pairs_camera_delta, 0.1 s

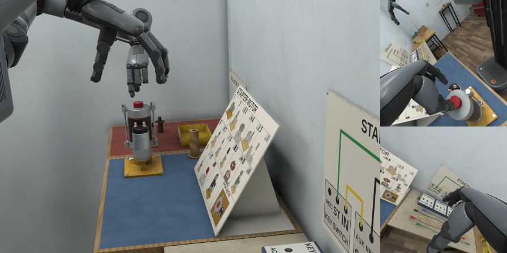R -108 -92 884, 4 95 30, 100 -2 -7, 96, tips 17 -13 122, 29 106 123, 6 107 125, -18 107 121. L -167 -115 1545, 4 95 30, -2 -30 95, 27, tips 17 -16 125, 26 -75 127, 6 -43 74, -13 -40 66. Base. Camera 1461, -5 -95 -31

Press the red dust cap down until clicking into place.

R: position x=-3 y=-1 z=-1 rotation rx=+0.0 ry=+0.0 rz=-0.2 | L: position x=-23 y=-34 z=-13 rotation rx=-0.4 ry=+0.1 rz=-0.3 grip=+20 thumb thumb_x=+0 thumb_y=+13 thumb_z=-1 index index_x=+2 index_y=-14 index_z=-2 middle middle_x=+0 middle_y=+0 middle_z=+0 ring ring_x=+0 ring_y=+0 ring_z=+1 | base forward=+0 left=+0 turn_left=+0.0
